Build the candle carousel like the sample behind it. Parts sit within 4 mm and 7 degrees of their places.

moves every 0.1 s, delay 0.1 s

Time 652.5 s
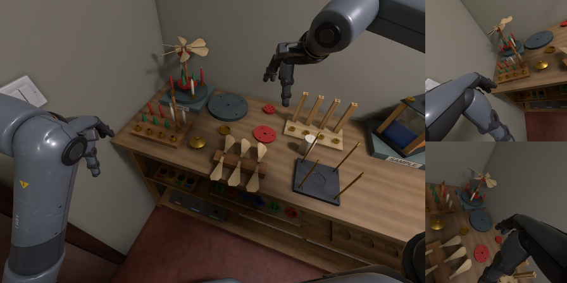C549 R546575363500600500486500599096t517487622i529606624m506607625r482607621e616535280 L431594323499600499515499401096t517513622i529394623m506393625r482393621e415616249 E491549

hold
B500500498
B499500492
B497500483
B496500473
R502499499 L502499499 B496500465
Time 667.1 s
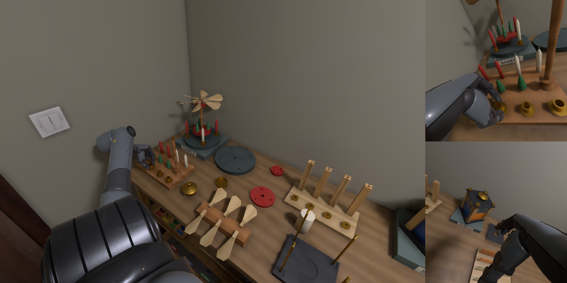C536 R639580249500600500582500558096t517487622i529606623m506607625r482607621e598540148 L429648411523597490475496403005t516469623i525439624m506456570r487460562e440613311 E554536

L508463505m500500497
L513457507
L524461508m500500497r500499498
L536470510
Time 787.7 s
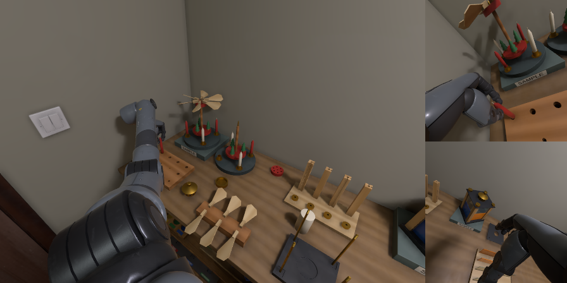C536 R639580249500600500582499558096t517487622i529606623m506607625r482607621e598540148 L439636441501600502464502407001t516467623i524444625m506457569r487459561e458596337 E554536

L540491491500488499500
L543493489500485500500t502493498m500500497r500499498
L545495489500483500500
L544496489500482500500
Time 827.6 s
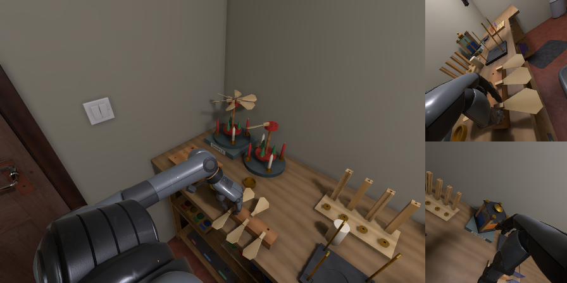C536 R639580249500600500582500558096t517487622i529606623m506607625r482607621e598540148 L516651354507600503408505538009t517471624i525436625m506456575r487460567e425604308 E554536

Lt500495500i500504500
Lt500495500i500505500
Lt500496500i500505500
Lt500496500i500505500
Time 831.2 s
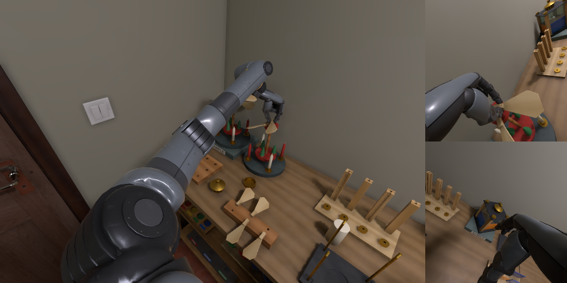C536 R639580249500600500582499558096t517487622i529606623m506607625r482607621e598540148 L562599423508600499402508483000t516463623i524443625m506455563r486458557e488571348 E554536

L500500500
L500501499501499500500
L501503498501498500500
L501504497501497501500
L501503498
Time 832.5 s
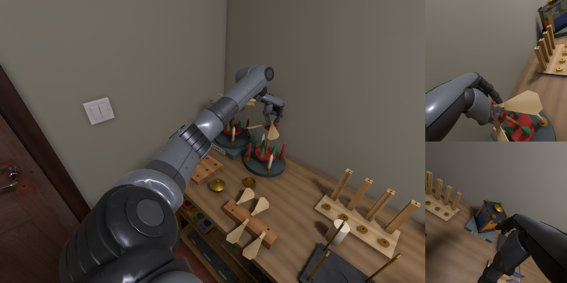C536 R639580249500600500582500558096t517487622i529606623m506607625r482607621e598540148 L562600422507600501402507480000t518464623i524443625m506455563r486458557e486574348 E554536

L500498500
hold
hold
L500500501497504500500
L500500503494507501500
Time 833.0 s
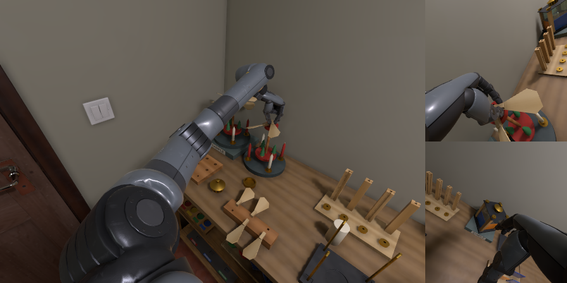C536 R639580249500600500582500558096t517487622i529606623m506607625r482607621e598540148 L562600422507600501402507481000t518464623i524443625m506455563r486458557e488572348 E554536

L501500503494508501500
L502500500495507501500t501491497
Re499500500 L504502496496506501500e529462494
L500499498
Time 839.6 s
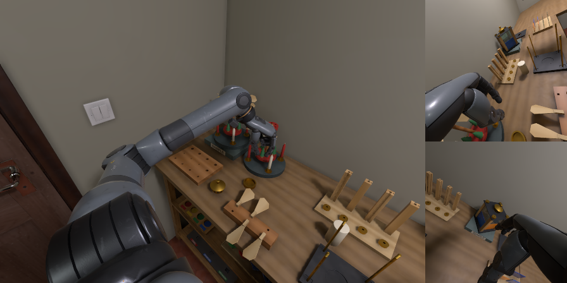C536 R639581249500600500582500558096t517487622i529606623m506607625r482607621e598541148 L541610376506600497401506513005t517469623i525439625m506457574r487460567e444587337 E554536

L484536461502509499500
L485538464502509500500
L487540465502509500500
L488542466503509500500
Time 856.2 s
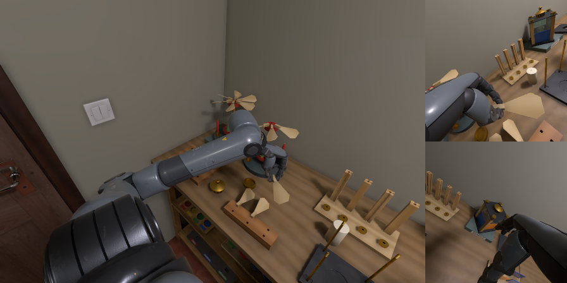C536 R639581249500600500582500558096t517487622i529606623m506607625r482607621e598541148 L550613361510598481415499448000t516466623i524445625m506456568r487459561e446598331 E554536

L505486520500481499500
L505487521500482499500
L506488521500482499500
L506488522500482499500
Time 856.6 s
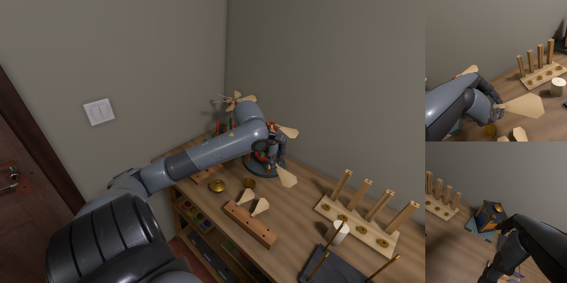C536 R639581249500600500582500558096t517487622i529606623m506607625r482607621e598541148 L553607370515598485433499426000t516466623i524445625m506456568r487459561e451597334 E554536

L506488522500482499500
L506489522500481499500
L506490522500481499500
L506490522500482500500
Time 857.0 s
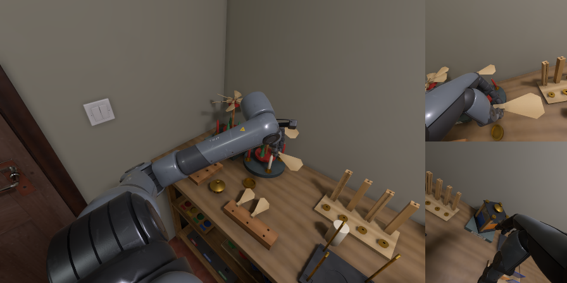C536 R639581249500600500582500558096t517487622i529606623m506607625r482607621e598541148 L555602379520597489453499412000t516466623i524445625m506456568r487459561e456596336 E554536

L506490522500482500500
L506491522500482499500
L506492522500481499500
L506491523500481499500
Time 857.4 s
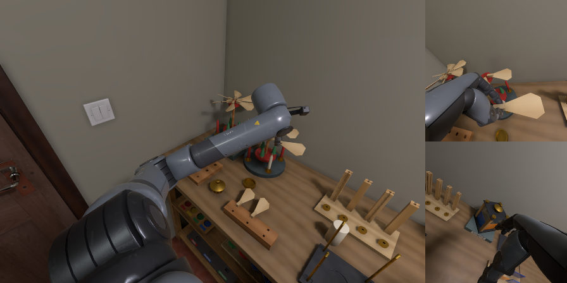C536 R639581249500600500582499558096t517487622i529606623m506607625r482607621e598541148 L558598390523597495483499402000t516466623i524445625m506456568r487459561e468593341 E554536

L506491523500482499500
L506492523500482499500
L506493523500482499500
L506493523500482499500t502495499i500504499
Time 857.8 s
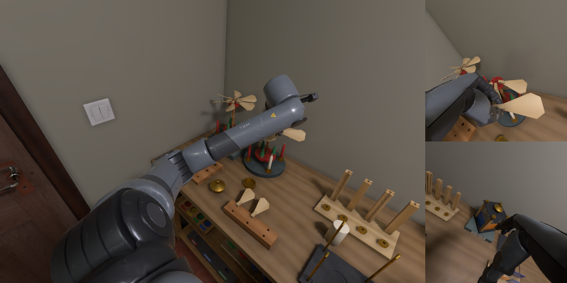C536 R639581249500600500582499558096t517487622i529606623m506607625r482607621e598541148 L561594400525597501511498401000t516466623i524445625m506456568r487459561e479589343 E554536

L507494523500482499500
L507495524500481500500
L507496524500481500500
L507498525500482499500t501495499i499506498
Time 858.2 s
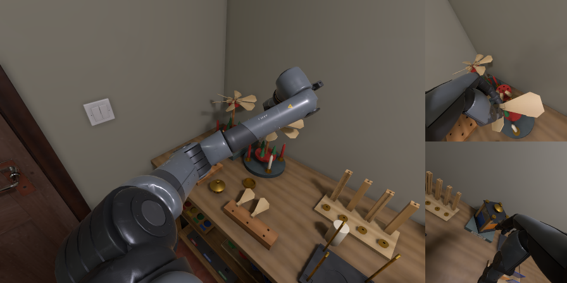C536 R639581249500600500582499558096t517487622i529606623m506607625r482607621e598541148 L564592411525597508538498408000t517465623i524444625m506456568r487459561e491583344 E554536

L508502527500482499500t501494499i499507498m500500499r500500499
L509509531500483499500t501493498i499508497m500500498r500499498
L510514532500485499500t502492498i499509497m500500497
L508517525501490499500t502491497r500499498
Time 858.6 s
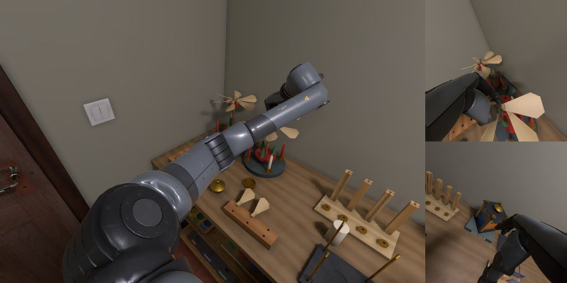C536 R639581249500600500582499558096t517487622i529606623m506607625r482607621e598541148 L568594423523596513561496421000t516465624i524445625m506456567r487458559e507573341 E554536

L505517516t502490497i499509497m500499498r500499498
L502511508501499500500m500499498
Li499510496
L499501500t502492498i499508497r500500499
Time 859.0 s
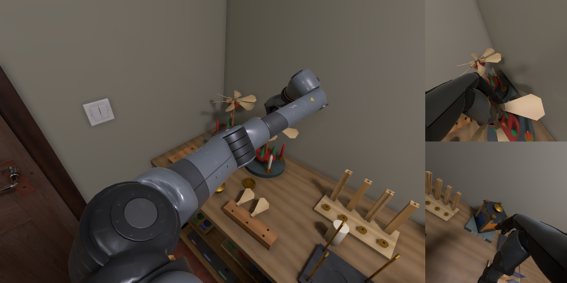C536 R639581249500600500582500558096t517487622i529606623m506607625r482607621e598541148 L570600429522596515566497425000t516464623i524445625m506455564r486457557e513570339 E554536

Lt503495499i500505498m500500501
Lt503496499m500501502r500501502
L501502499t502496499m500501503r500501503
L502504498501500501500m500501503
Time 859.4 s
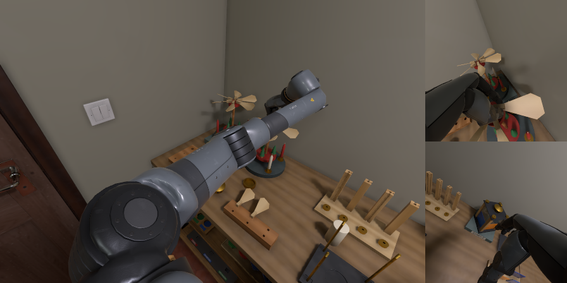C536 R639581249500600500582500558096t517487622i529606623m506607625r482607621e598541148 L570600429522596515566497425000t517465624i524444625m506456565r487458558e512570339 E554536

L502504498r500501502
L501503500
L500503500
L499503500
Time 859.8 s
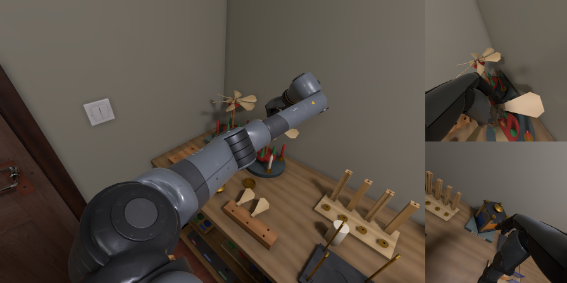C536 R639581249500600500582500558096t517487622i529606623m506607625r482607621e598541148 L570602429521596516566498425000t516465624i524444625m506456567r487459560e513571339 E554536

L499503500
hold
hold
hold
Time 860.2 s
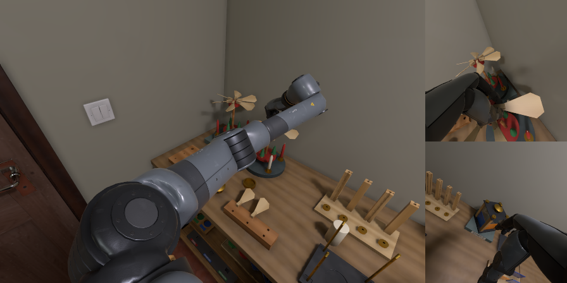C536 R639581249500600500582500558096t517487622i529606623m506607625r482607621e598541148 L570603429521596516566498425000t516466624i524444625m506456567r487459560e513572339 E554536

L500499500
hold
L500501500502505498500
L499504499504509496500
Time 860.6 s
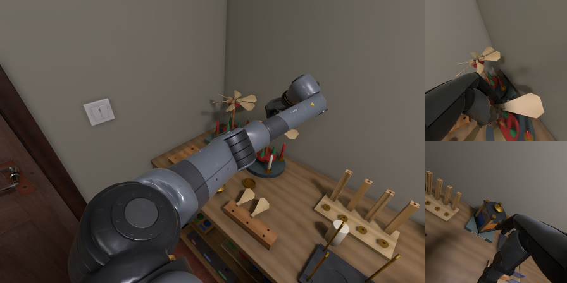C536 R639581249500600500582500558096t517487622i529606623m506607625r482607621e598541148 L570603429522596516565498424000t516466624i524444625m506456567r487459560e511573339 E554536

L497507499503507497500t501495499m500500501
L498508499e489507503
hold
hold
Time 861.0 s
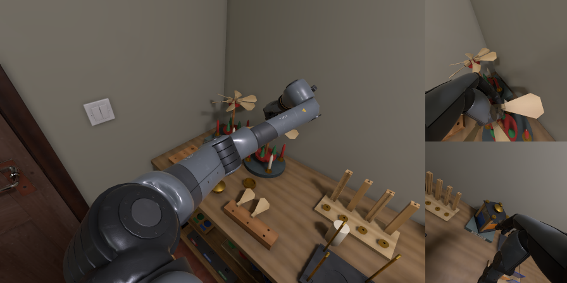C536 R639581249500600500582500558096t517487622i529606623m506607625r482607621e599541148 L570606429526595518559499419000t516466624i524445625m506456568r487459560e505578341 E554536

hold
L499500500
hold
hold
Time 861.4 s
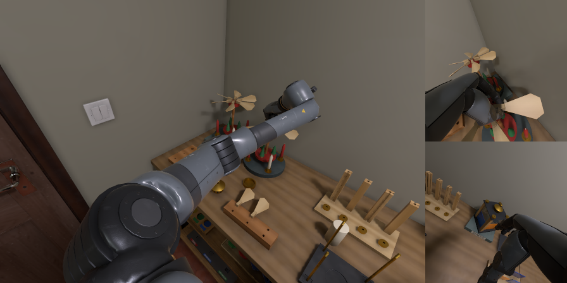C536 R639581249500600500582500558096t517487622i529606623m506607625r482607621e598541148 L570606429526595518559499419000t516466624i524445625m506456568r487459560e504578341 E554536

hold
hold
L500500500500499500500t501497499i500503499
Lt500499500i500501500
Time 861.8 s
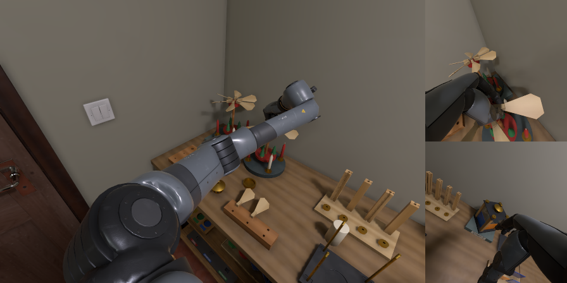C536 R639581249500600500582500558096t517487622i529606623m506607625r482607621e598541148 L570606429526595518559499419000t516466624i524445625m506456568r487459560e504578341 E554536

Lt500501500i500499500
L500500500500501500500t500502500i500498500
Lt500502500i500498500
L500500500500501500500t500503500i500497500
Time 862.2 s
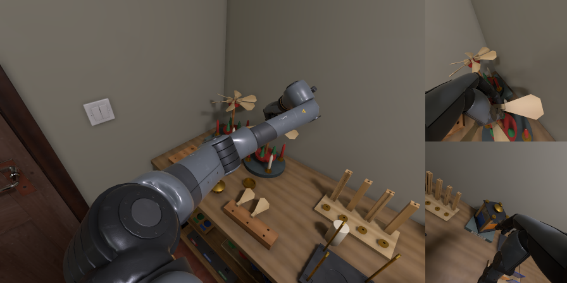C536 R639581249500600500582500558096t517487622i529606623m506607625r482607621e598541148 L570606429526595518559499419001t516467624i524443625m506456568r487459560e504578341 E554536

Li500496500
L500498500500499500500i500496500
L499492500
L498486499t501500500m500500502r500500502
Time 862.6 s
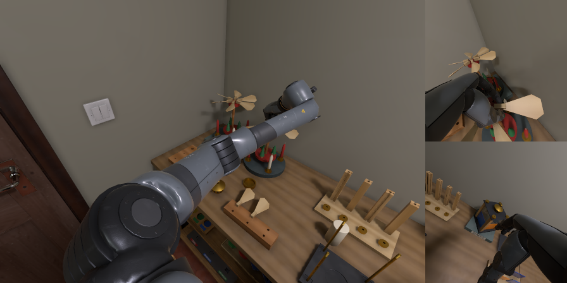C536 R639581249500600500582500558096t517487622i529606623m506607625r482607621e598541148 L570605429526595518559499419006t516470624i525439625m506456568r487459560e505577341 E554536

L491485495500501500500m500500504r500501504
L483487490501504501500t501499500m500500505r500501505
L475489487502509502500m500500504
L470491486503514502500m500500503r500500502
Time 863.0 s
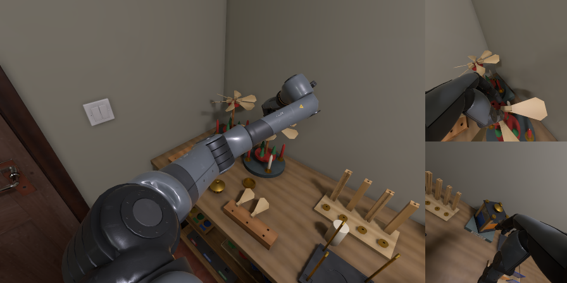C536 R639581249500600500582500558096t517487622i529606623m506607625r482607621e598541148 L565599426526595518555500417006t516469624i525438625m506456573r487460565e494581344 E554536

L473493486503517503500r500500501
L478494486503518503500r500500501
L481496487504518503500e458505500
L482499487504518504500e459502499
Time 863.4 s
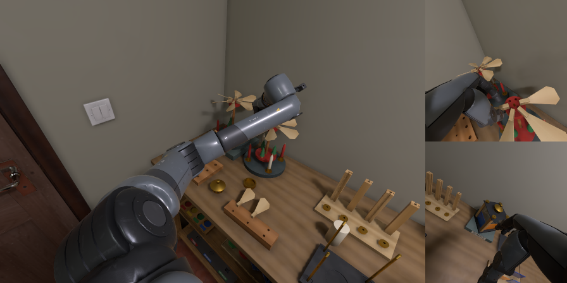C536 R639581249500600500582500558096t517487622i529606623m506607625r482607621e598541148 L555596421527595517536506407005t517469624i525438625m506456575r487460566e480586344 E554536

L483501486503518504500
L484503485503518503500
L486504484504518503500
L487506483504518503500
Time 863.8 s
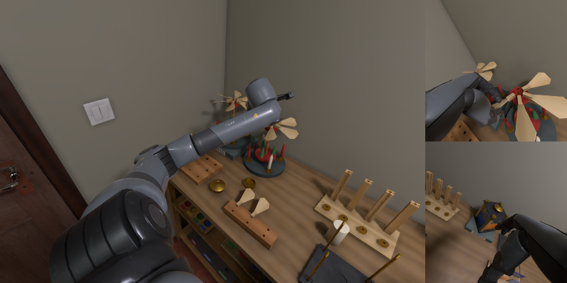C536 R639581249500600500582500558096t517487622i529606623m506607625r482607621e598541148 L547596414526595515506514401005t517469624i525438625m506456575r487460566e458587342 E554536

L488507483503518503500
L490509483503518503500
L491510483503518503500
L492511483503518503500
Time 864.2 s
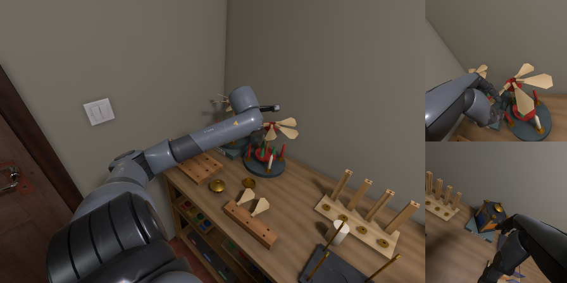C536 R639581249500600500582500558096t517487622i529606623m506607625r482607621e598541148 L542600406525596513478519404005t517469624i525438625m506456575r487460566e445588337 E554536

L493511483504518503500
L493512483504518503500
L494514484504518503500e478495489
L494514485503518503500
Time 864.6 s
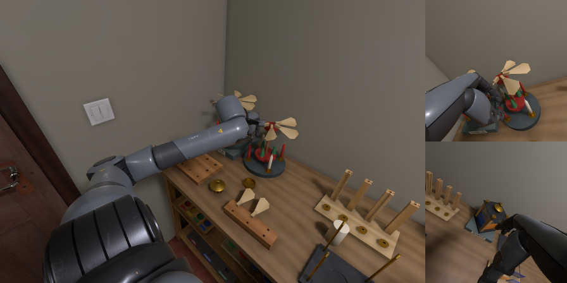C536 R639581249500600500582500558096t517487622i529606623m506607625r482607621e598541148 L538605399524596512452523416005t517469624i525438625m506456575r487460566e435587332 E554536

L494515485503518503500
L495515485504517503500
L495515485504517503500
L495515486503518503500
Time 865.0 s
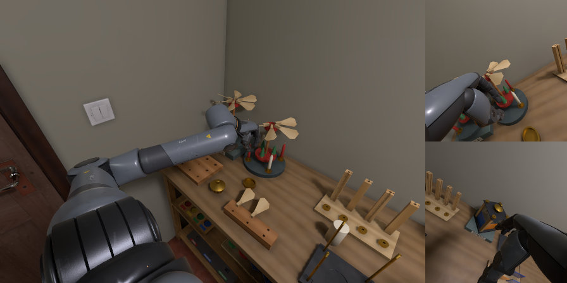C536 R639581249500600500582500558096t517487622i529606623m506607625r482607621e598541148 L536612392523597512430525433005t517469624i525438625m506456575r487460566e429585328 E554536

L495516486503518503500
L495516486504518503500
L495517486504518503500
L495517487504518503500
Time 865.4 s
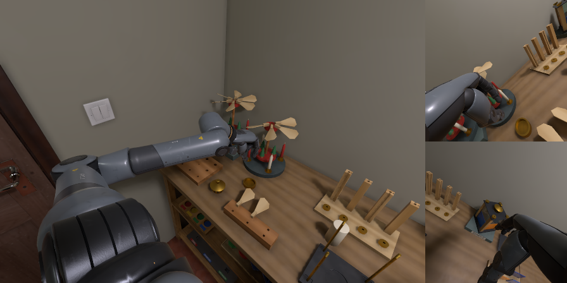C536 R639581249500600500582500558096t517487622i529606623m506607625r482607621e598541148 L534619386521597511413524456005t517469624i525438625m506456575r487460566e424580327 E554536

L495517487503518503500
L496517487503518503500
L496517487504518503500
L496517487504518503500
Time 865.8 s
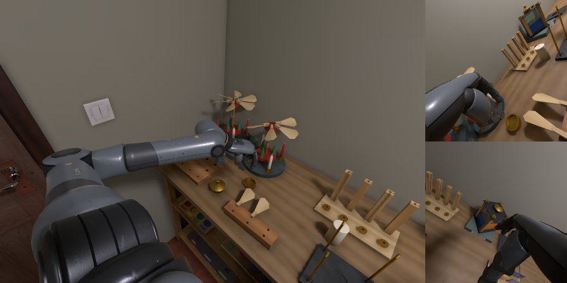C536 R639581249500600500582500558096t517487622i529606623m506607625r482607621e598541148 L532626380520597511404522483005t517469624i525438625m506456575r487460566e423576327 E554536

L495517488504518504500
L496517488504518504500
L496518487504518503500
L496519487504518503500
